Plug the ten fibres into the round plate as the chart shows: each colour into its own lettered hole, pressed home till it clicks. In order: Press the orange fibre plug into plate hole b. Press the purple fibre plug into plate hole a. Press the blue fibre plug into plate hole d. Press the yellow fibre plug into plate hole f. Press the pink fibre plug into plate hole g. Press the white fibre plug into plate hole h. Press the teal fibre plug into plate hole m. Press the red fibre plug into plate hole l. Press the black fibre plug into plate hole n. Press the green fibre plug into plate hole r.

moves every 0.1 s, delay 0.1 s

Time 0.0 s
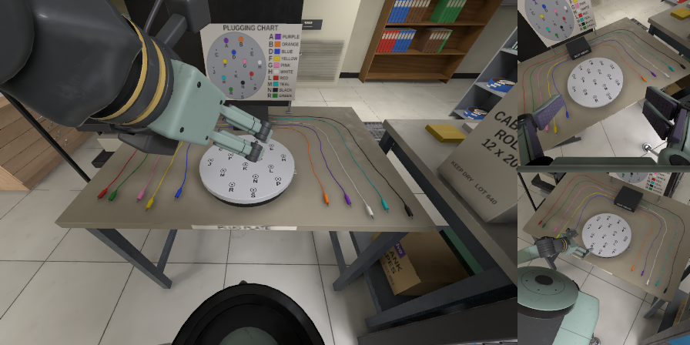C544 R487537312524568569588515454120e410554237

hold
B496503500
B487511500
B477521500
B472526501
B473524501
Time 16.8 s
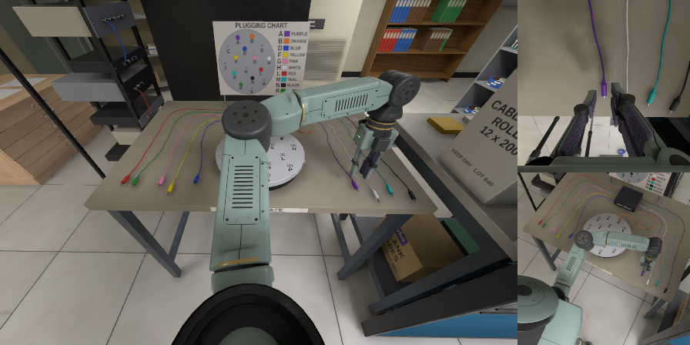C544 R580605357500599490600500498024e494555335

R500517503
R500515501
R500511500
R500509500
R500506500
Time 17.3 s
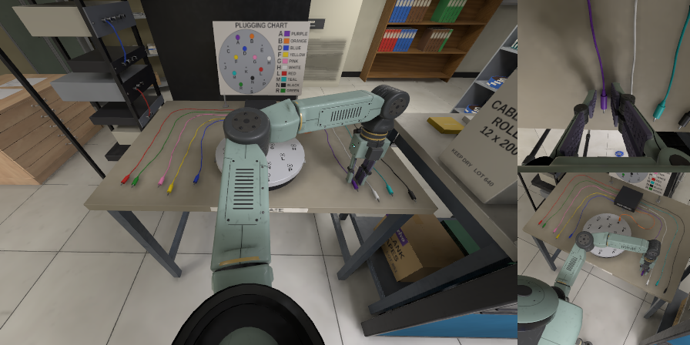C544 R580614358500599489600500500024e494559336

R499503500
R499503500500500500476
hold
hold
hold
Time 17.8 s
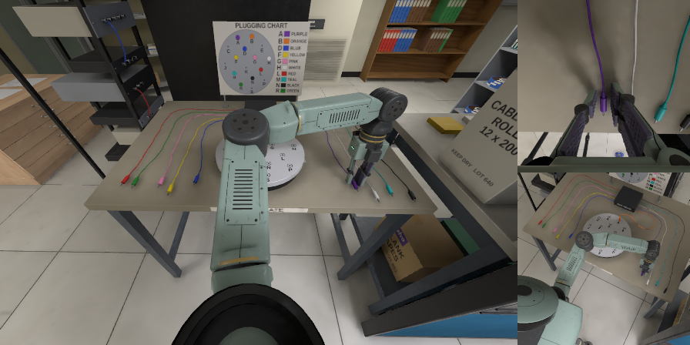C544 R580615358501600490600499500021e494559336

hold
hold
hold
hold
hold
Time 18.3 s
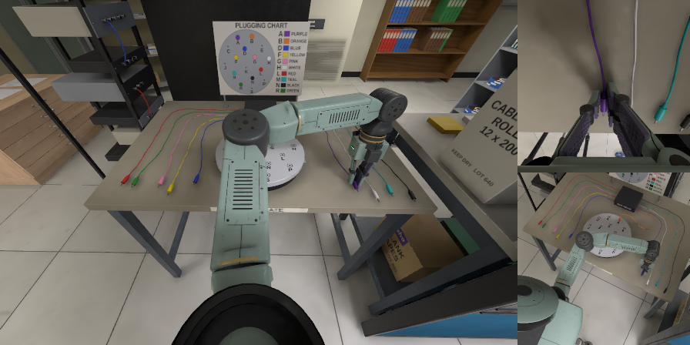C544 R580615358501600490600499500011e494559336

hold
R498492500
R497480501501500501500
R496467503505502500500
R492460506510504500500
R486459510514505500500
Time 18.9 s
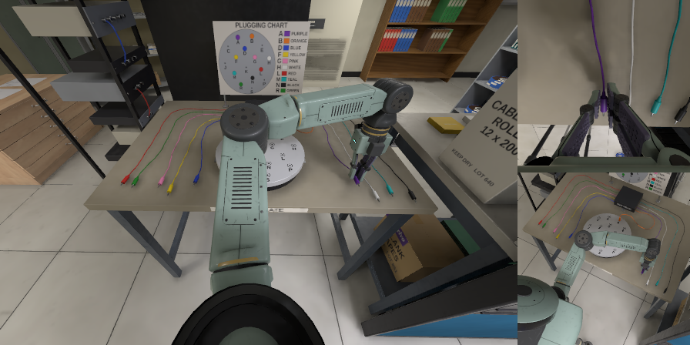C544 R579607358500600493600500499011e493555335

R480461514516506499500
R473467517517507499500
R469475520517507498500e465496492
R465482523517506498500e459510494
R462488525516506497500e456510490
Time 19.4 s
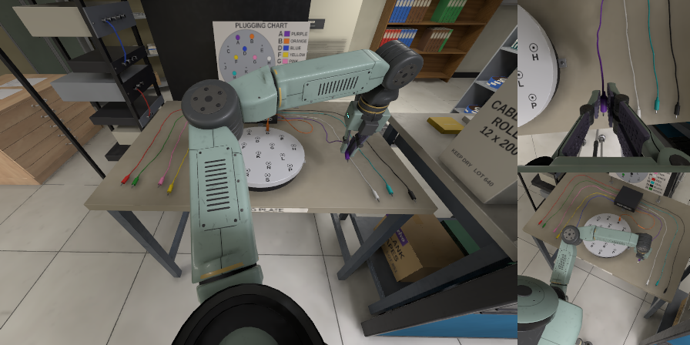C544 R567588367504597523599500487011e478544330

R460493526516507497500
R461497526517507497500
R461499525517506496500
R461499524516506495500
R460499525516506495500
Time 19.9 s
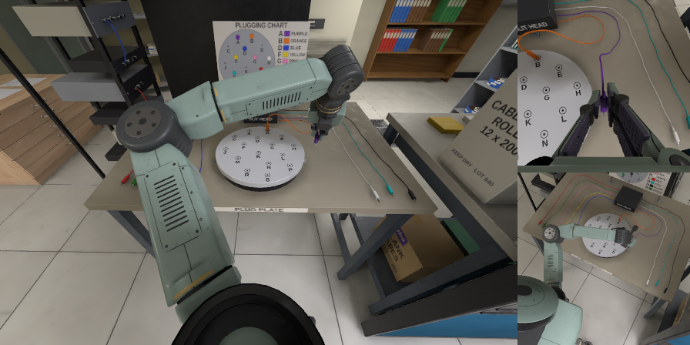C544 R546584381514585551597499474011e453550321

R461499525516507495500
R462499525516507494500
R462499525516506493500
R461499524516506493500
R461499524515506493500
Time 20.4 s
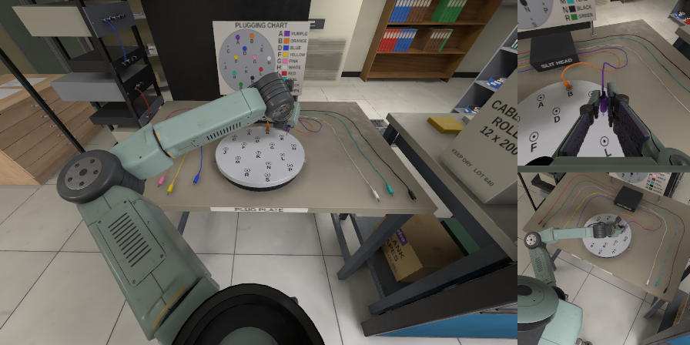C544 R524583395530563571592498462011e429566307

R460500525515507492500
R461502524515507492500
R462504523515506492500
R465506522514506492500
R469509519511505493500
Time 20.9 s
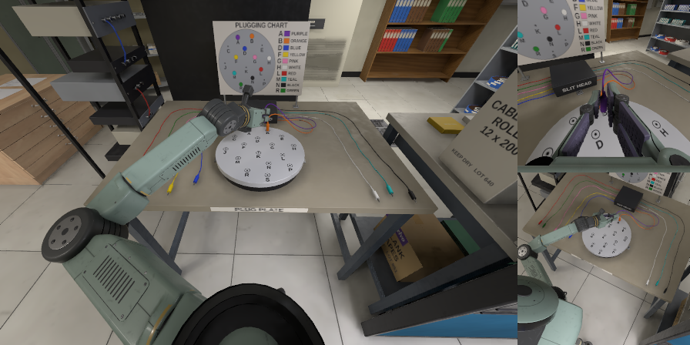C544 R503584408547536580586498450011e419588292

R475510514508503495500
R482513510505501497500
R490514507502501499500e501510497
R494511504501500500500e500505497
R497507502
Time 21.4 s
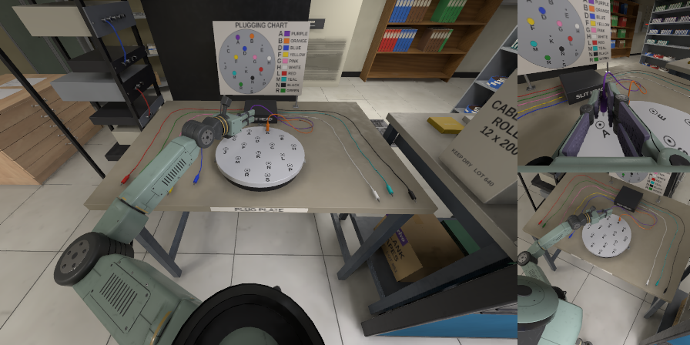C544 R491590416555521581583497444011e419599288

R499505500
hold
hold
R500500500
hold
hold
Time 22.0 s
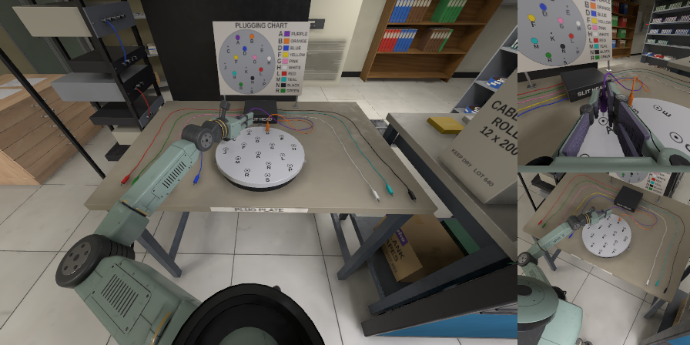C544 R490592416555521581583498445011e419601287

R500505500
R501509500
R500508501
R500505500
R500504500
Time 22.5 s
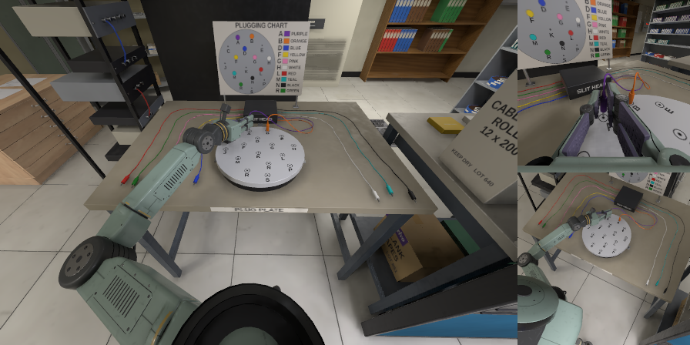C544 R490595417555521581583498445011e419602287

R500504500
R499505499
R498505497
R498508497
R499510498
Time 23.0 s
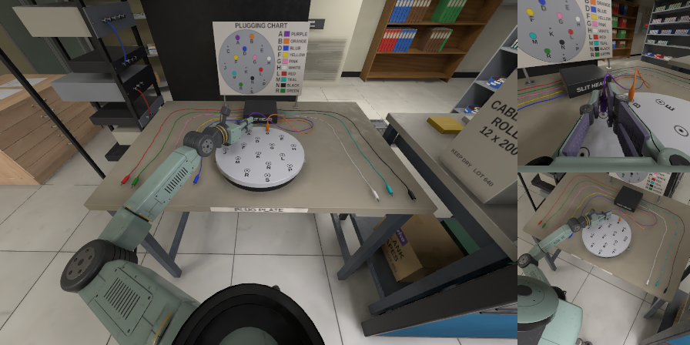C544 R490597416555520581583498445011e419604286

R500511500
R500511500
R500512500
R500512500
hold
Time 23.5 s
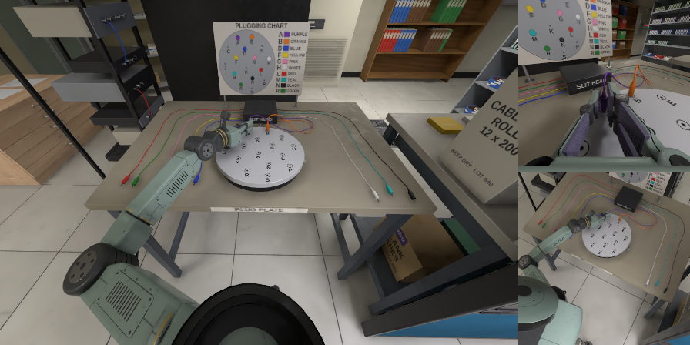C544 R490600416555519582583498445011e419606285

hold
R500504500
R500501500
R500499500
hold
hold
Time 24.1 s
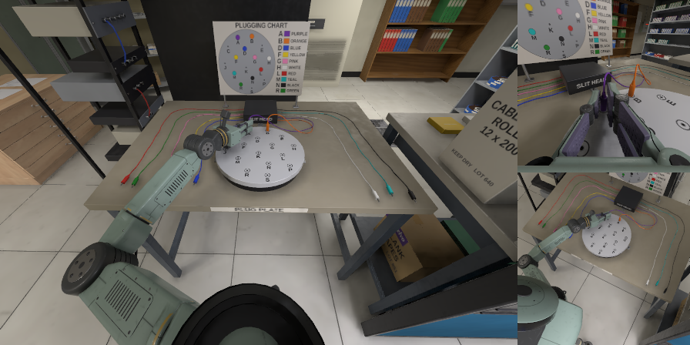C544 R490599415555521581583498445011e419605285

hold
R499499500500500500513
hold
hold
R500500500
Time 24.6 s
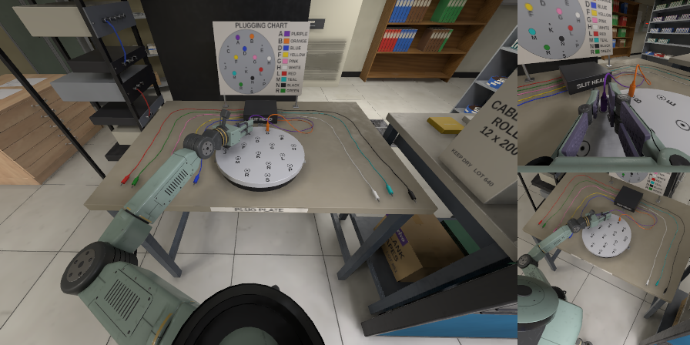C544 R489599416555521581583498445018e419605285

hold
hold
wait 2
R496494493
R492487487498500501500
R491481487494498504500
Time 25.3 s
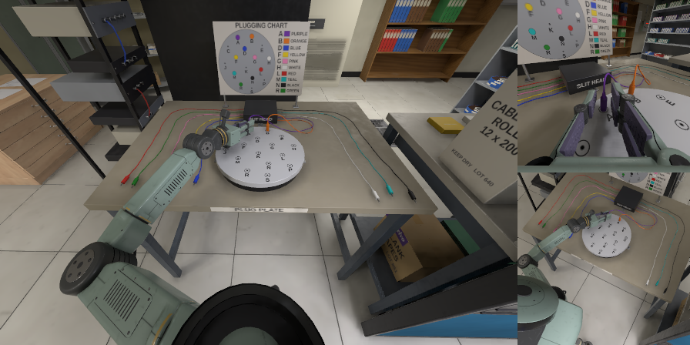C544 R489598414555521581583498445024e418605284

R492480489489495507500
R489484486486494509500
R485490482485494509500
R484495480484493508500
R484498480484493508500
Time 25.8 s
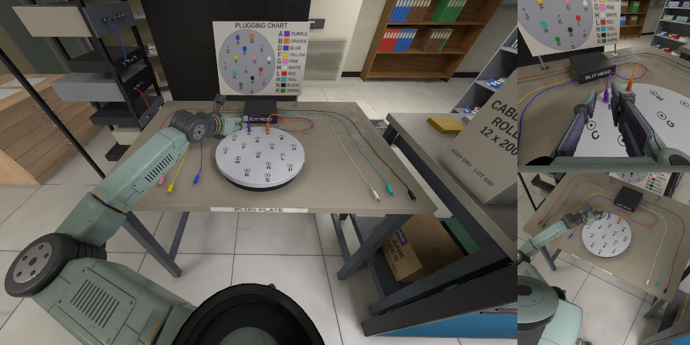C544 R482590406544543579588498452024e413585281

R484500480484494508500
R483500479483494507500
R483501479484494506500
R483502479484494506500
R483502479483494506500
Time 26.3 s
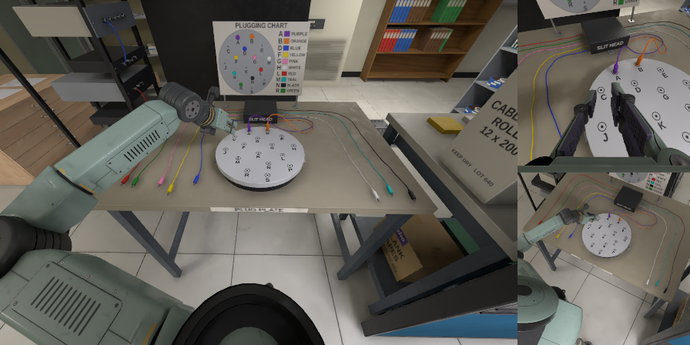C544 R473589395526570566594499465024e412566278

R483502480483494506500
R483502480483494505500
R483503479482494504500
R484504479483494504500
R484504479483494504500
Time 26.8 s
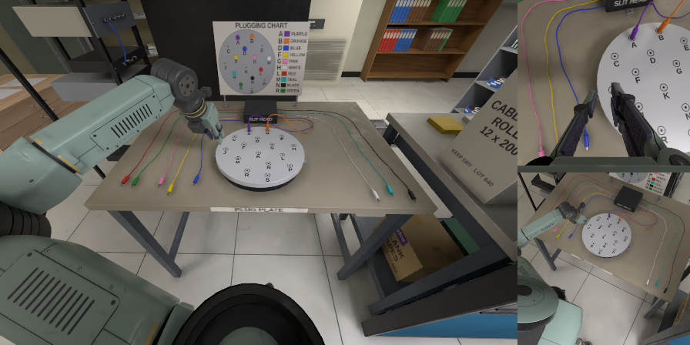C544 R463590383511590543597499476024e415553278

R484505479482494503500
R484506480482494503500
R484507480482494503500
R485508480482494502500
R486510482484494501500
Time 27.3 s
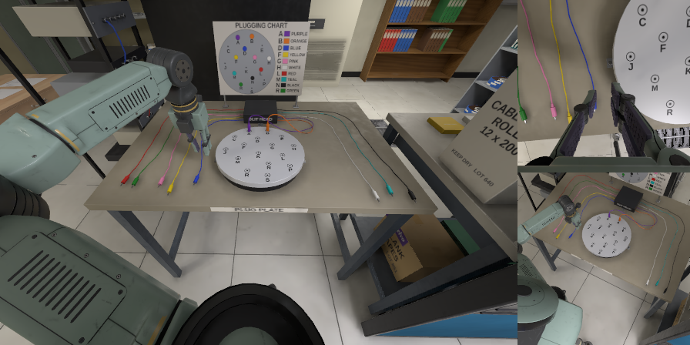C544 R454593372502599512599500488024e419546281

R487511484486495501500
R491513487490497501500
R493515490494498500500
R495513495497499500500
R498509498
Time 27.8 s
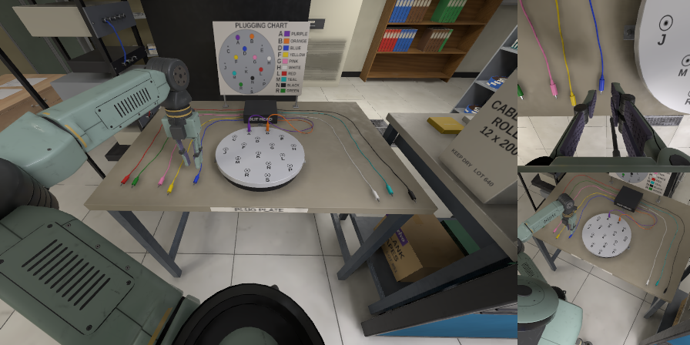C544 R448600364500600490600500496024e420547284

R500504500
R500502500
hold
R500500500
hold
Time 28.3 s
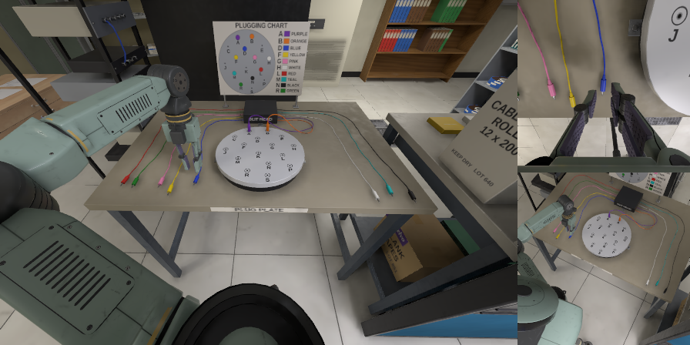C544 R447602363500599489600500496024e420548284

hold
R500508503500502500500
R500516505500504500500
R500519506500505500500
R500517506500506500500
R500516504
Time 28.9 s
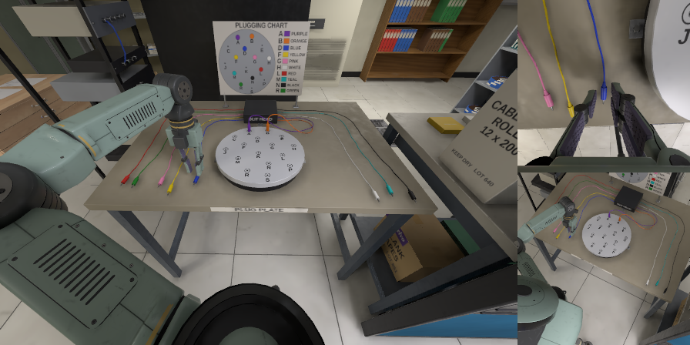C544 R447609365499599489600500490024e419550286

R500515501
R501512500
R500509500
R500505500
R500503500
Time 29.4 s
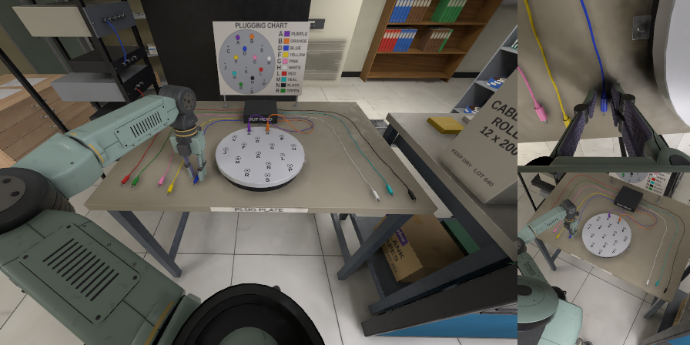C544 R447615366499599489599500488024e419554287

hold
R500503500500500500476
hold
hold
hold
hold
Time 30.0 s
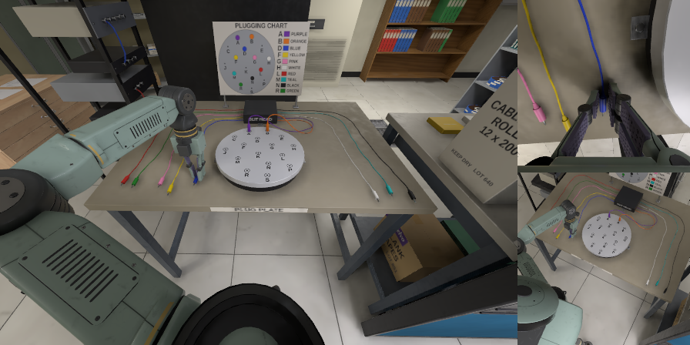C544 R448615366500599490599499488012e419554287

hold
hold
hold
R499492500500500501500
R499480501502501501500
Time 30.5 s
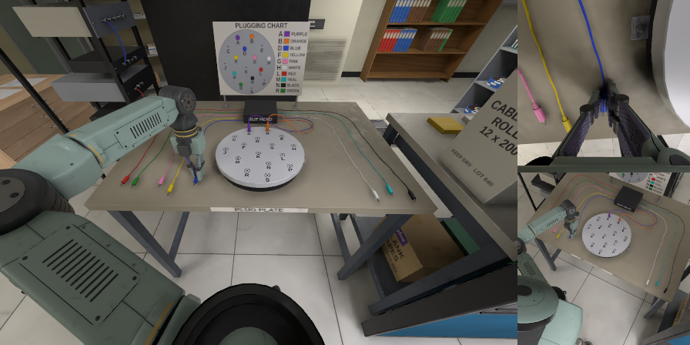C544 R448615366500599490599499488011e419554287

R502471502507503499500
R505468504513505498500
R507468506516506497500
R509470508516507497500
R512471511517507496500
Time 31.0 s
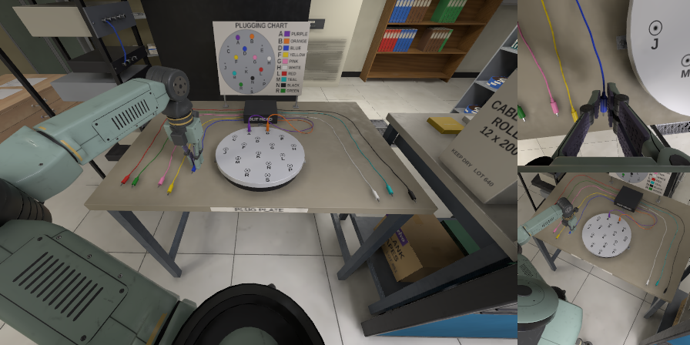C544 R449601368501600507598500481011e417549279

R515474513517507495500
R518477514517507495500
R520479516517507495500
R523482518517508494500
R524485518517508494500
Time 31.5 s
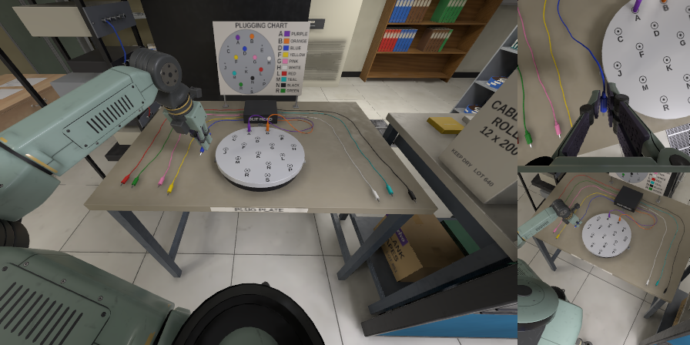C544 R458587375512592537595500468011e414552272

R524488519516507493500
R526490520516507492500
R526493520516507492500
R527495520516507492500
R526497519516507492500
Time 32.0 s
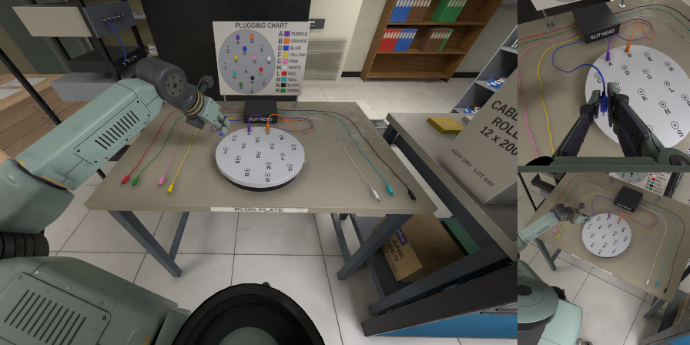C544 R472580385531574560589499455011e412563274

R527499519516507491500
R527501520515507491500
R527503520515507490500
R525507519515507490500
R524511517515507490500
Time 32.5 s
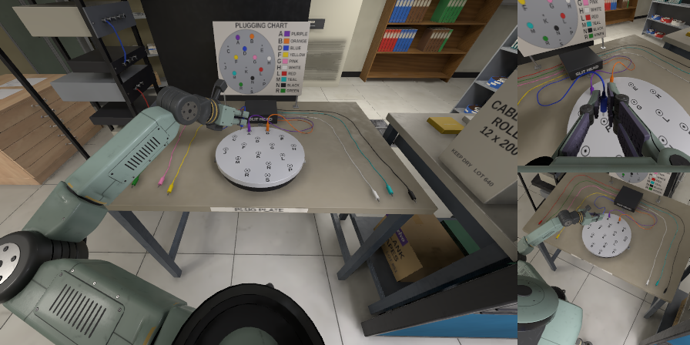C544 R487580396550548572582499443011e412581280

R520515515513507490500
R516518512511506491500
R510521507508504494500
R506520504504502496500
R503515502
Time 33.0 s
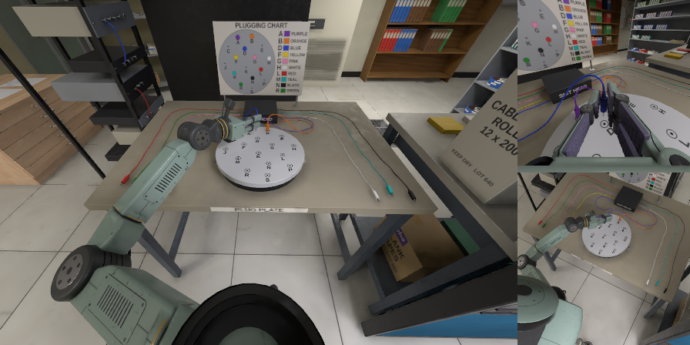C544 R497588403564523573575500434011e418604283

R502509501500500500500
R500504500
R500502500
hold
hold
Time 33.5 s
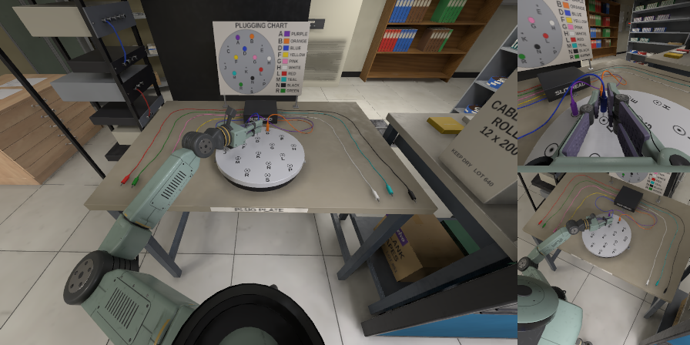C544 R498593404565521573575500434011e419609283

hold
R500503500500500499500
R500506500
R500507500
R500505500
R500504500
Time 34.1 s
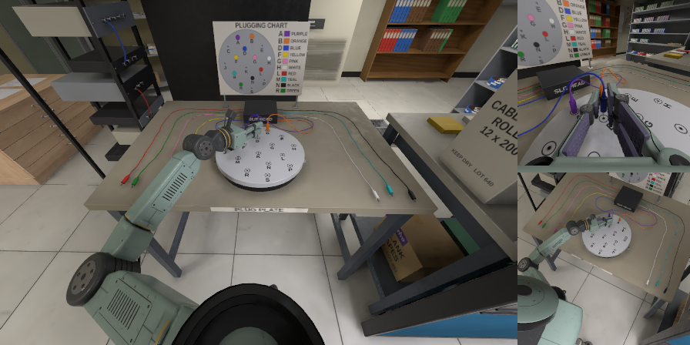C544 R498595404565520573575499433011e420610282

R500505500
R499505499
R498505498
R498507498499500500500
R498510498
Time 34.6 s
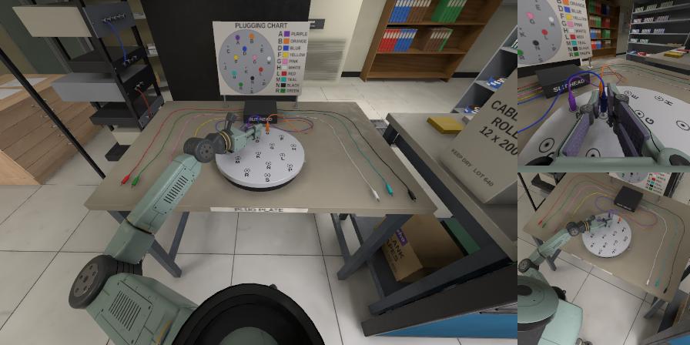C544 R498597404565519573575499433011e420612281

R498511499
R499511500
R500511500
R500511500
hold
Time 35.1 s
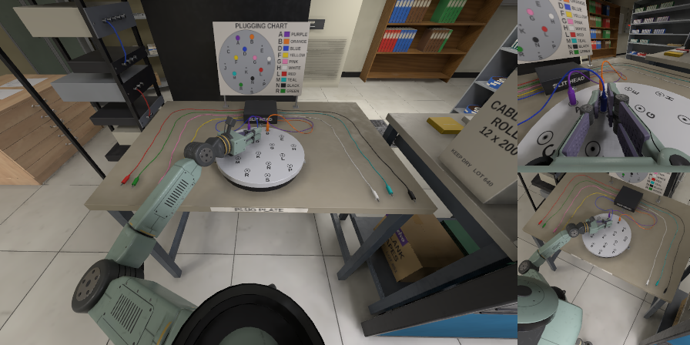C544 R498600403565519573575499434011e421615280

hold
R500504500
R500500500
R500499500
R499498500
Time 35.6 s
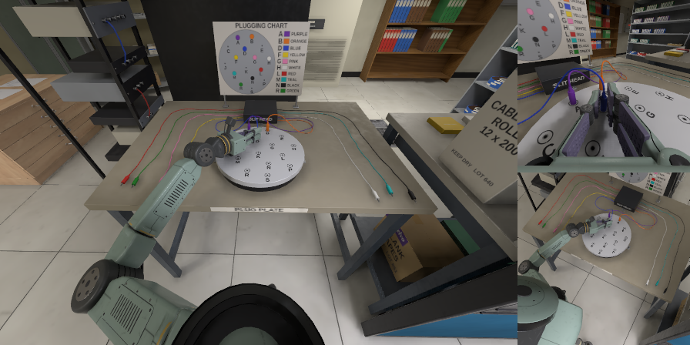C544 R498600403565520573575499433011e420614280

hold
hold
R499498500501500500513
hold
R500500500500500500500
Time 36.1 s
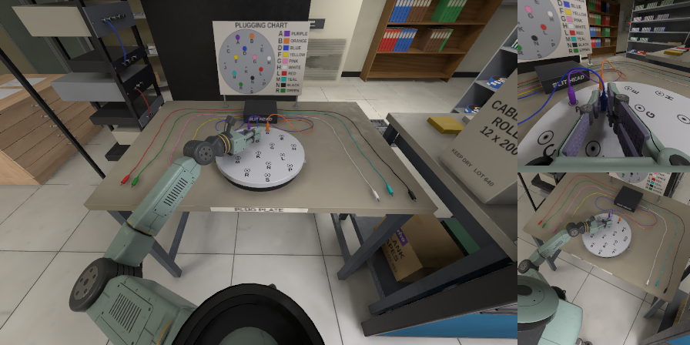C544 R498599403566521573574499433013e420613280

hold
hold
hold
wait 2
R495494494
R490487489499499501500
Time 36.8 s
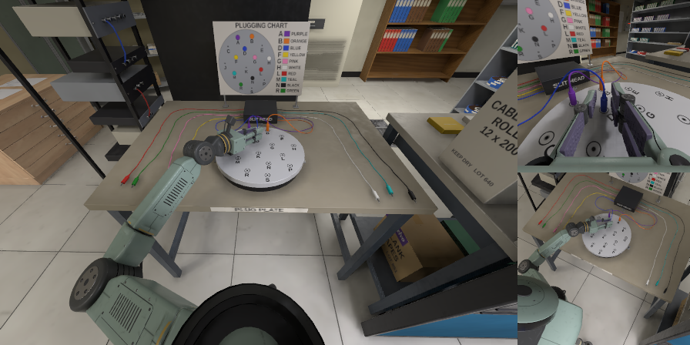C544 R498599403565521573574499433024e420613280

R488480487495497504500
R487479488491494507500
R482483487488493509500
R477491485487493510500
R475495483487492510500
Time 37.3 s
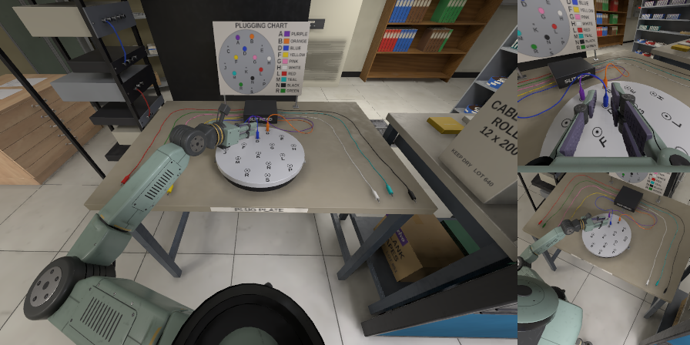C544 R490590397557535574580498440024e413597276

R475498482486492509500
R474500483486492508500
R474501483486492508500
R474501483485493508500
R474501483485493507500
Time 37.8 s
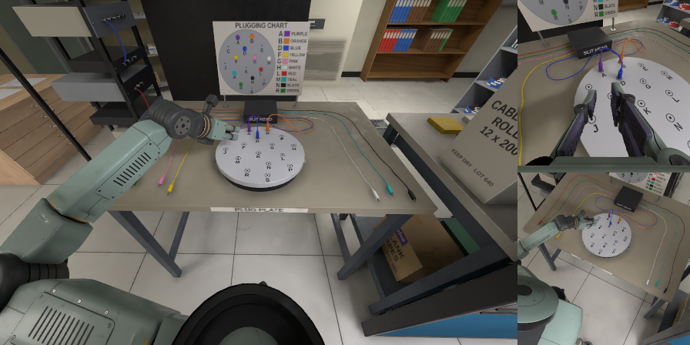C544 R476589387537562569588499453024e409577270

R474502483485492507500
R475503483485492507500
R475503483485492506500
R475502482485493505500
R474502482484493504500
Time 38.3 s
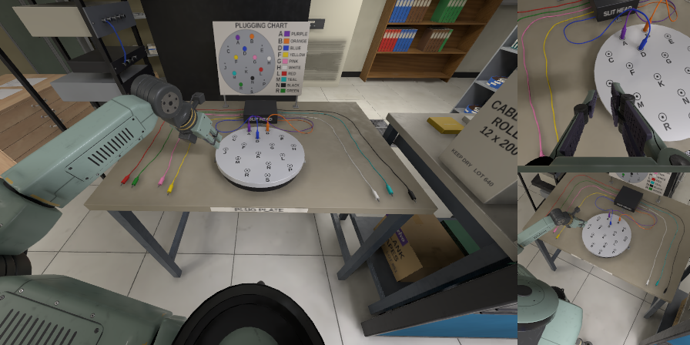C544 R461590377519583553594500467024e410561267

R474503483484492504500
R474503483484492504500
R475503482484492504500
R475504482484492504500
R475506482483492503500
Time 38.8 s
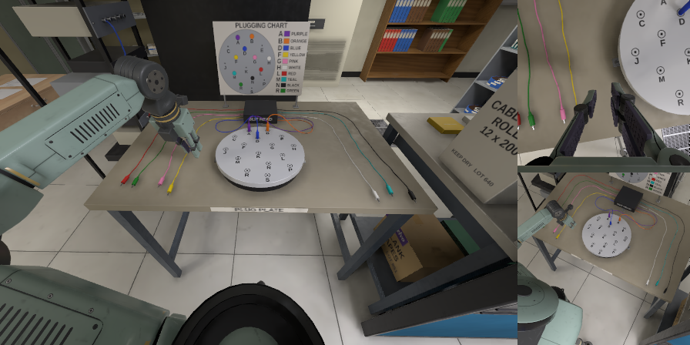C544 R447591368506596528598499482024e413551267

R476507483483493502500
R476508484484493501500
R477509484485493501500
R480511486487494501500
R485514489491496501500
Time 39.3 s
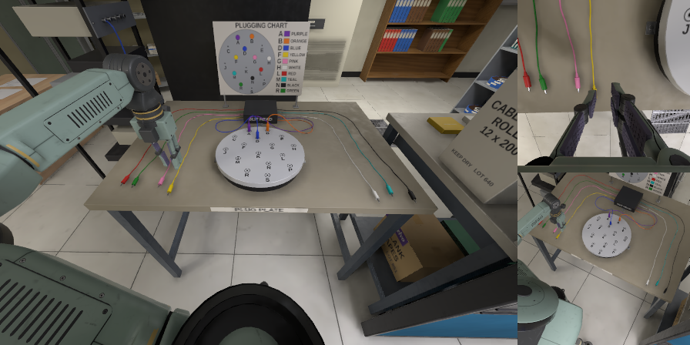C544 R433595358501600499600499496024e415547271

R489516492496497501500
R494512495
R497508498499500500500
R499504500
hold
